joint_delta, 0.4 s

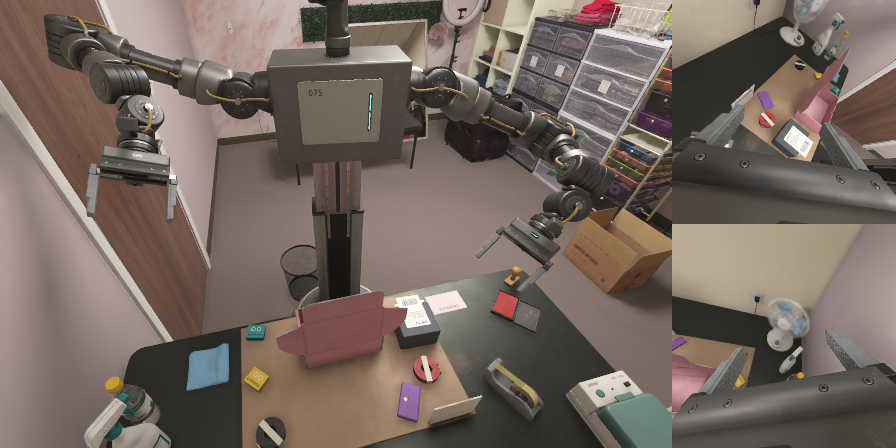R joints 5 111 0 144 -36 -30 -75, 477 -408 1352, 86 8 -50, 32 -84 43, 110. L joints 17 67 -16 108 -59 15 -118, 475 354 1123, 35 -71 -61, -82 -54 17, 105. Torso joints 935. Base. Camera 961 -58 1709, -76 4 -65, 6 100 -2

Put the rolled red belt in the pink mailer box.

R503499498501499500500500 L737376241289379500299500 B500500500
